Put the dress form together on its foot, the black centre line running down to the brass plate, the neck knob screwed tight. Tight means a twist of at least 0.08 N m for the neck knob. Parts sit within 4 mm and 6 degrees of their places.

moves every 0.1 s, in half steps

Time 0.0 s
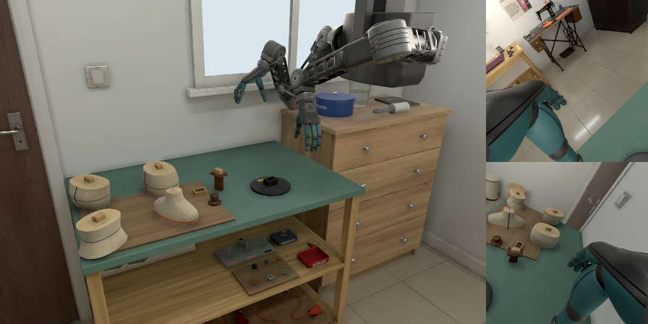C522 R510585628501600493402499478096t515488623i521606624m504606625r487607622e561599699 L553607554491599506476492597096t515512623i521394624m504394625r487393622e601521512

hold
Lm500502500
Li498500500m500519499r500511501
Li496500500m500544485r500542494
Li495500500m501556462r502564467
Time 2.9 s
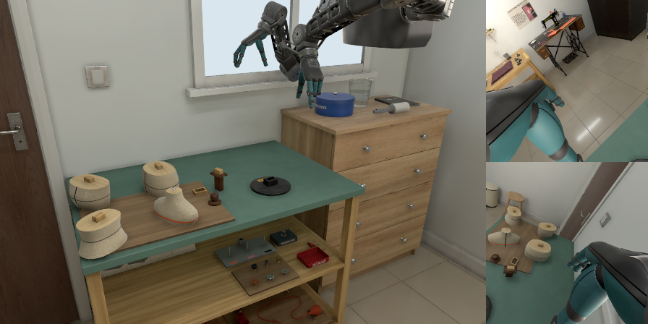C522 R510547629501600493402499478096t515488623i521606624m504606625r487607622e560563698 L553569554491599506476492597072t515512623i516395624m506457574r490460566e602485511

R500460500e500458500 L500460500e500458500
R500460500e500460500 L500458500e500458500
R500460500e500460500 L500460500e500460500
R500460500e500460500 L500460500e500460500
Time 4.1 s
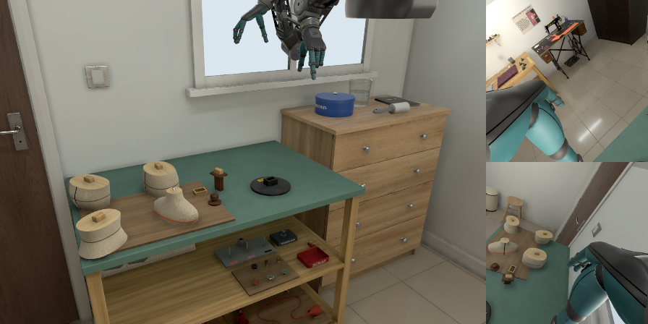C522 R510525628501600493402499478096t515488623i521606624m504606625r487607622e561539699 L553547554491599506476492597072t515512623i516395624m506457574r490460566e601460512

hold
hold
hold
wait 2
B503500503
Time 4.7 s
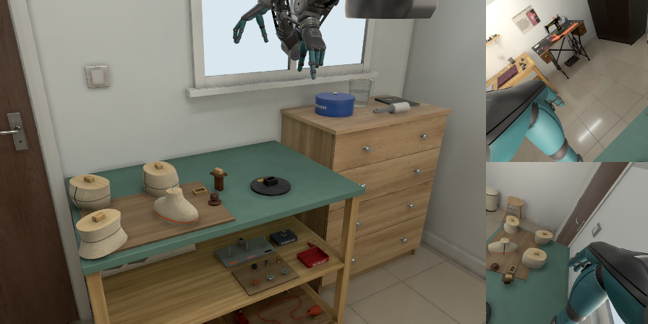C522 R510525628501600493402499478096t515488623i521606624m504606625r487607622e561539699 L553547554491599506476492597072t515512623i516395624m506457574r490460566e601460512

B507500508
B513500513
B518500517
B523499522
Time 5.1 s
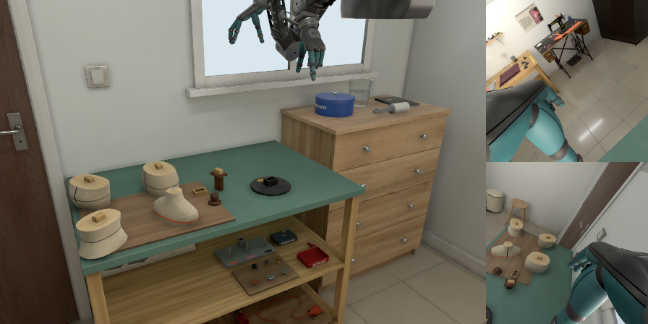C522 R504525620501600493403499474096t515488623i521606624m504606625r487607622e554539694 L551547548491599505472492596072t515512623i516395624m506457574r490460566e601460508

B527499527
B532499532
B537497537
B542495540
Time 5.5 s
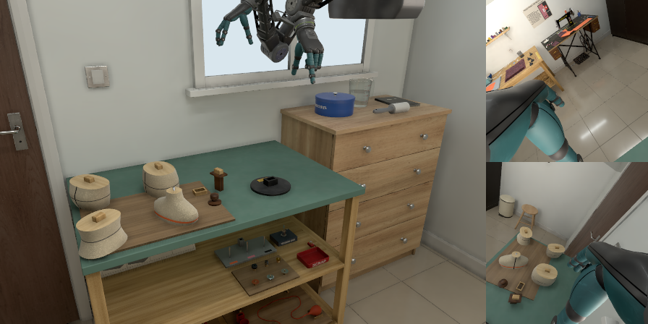C522 R492525600502600493407499464096t515488623i521606624m504606625r487607622e536539680 L546547533490599504462492592072t515512623i516395624m506457574r490460566e600460499

B547494544
B551492547
B555489551
B558486553
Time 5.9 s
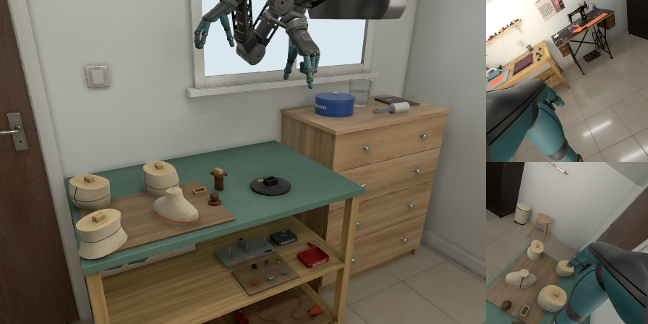C522 R476525571503600494413499451096t515488623i521606624m504606625r487607622e509539657 L539547513490599503449492586072t515512623i516395624m506457574r490460566e598460487

B561483556
B563480558
B564476560
B565472561
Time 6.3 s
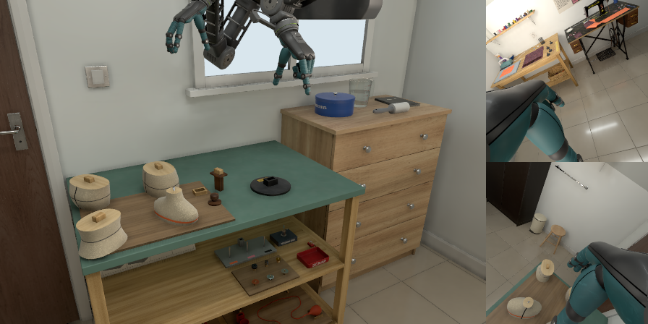C522 R459525536504600494423499436096t515488623i521606624m504606625r487607622e477539626 L531547490489599501434492575072t515512623i516395624m506457574r490460566e595460475

B565468562
B564465562
B562462562
B560459562
